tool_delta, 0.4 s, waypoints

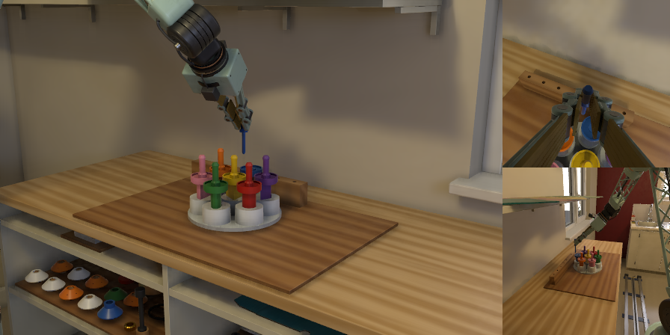R -26 305 1534, 28 70 66, 92 1 -40, 13. Base. Camera 1423, 0 27 96, 100 0 0

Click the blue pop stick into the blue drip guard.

R473529498498501501487 B500499500
